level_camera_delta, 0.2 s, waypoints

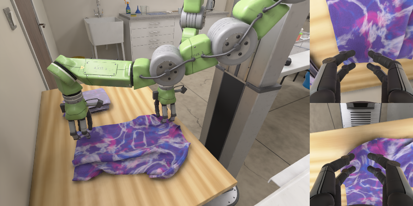R 46 465 572, 0 100 -1, 34 -1 -94, 30, tips 19 -23 147, 18 23 147, -18 23 146, -18 -23 146. L -267 463 474, 0 100 -1, 17 -1 -99, 29, tips 18 23 146, 18 -22 146, -18 -22 147, -18 22 146. Base. Camera 518, 1 57 82, 100 -1 0

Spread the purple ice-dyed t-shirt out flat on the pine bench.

R501502501500507500499i500500500m500500500r500500500 L489505507501494500501t500500500i500500500m500500500r500500500 B500500500
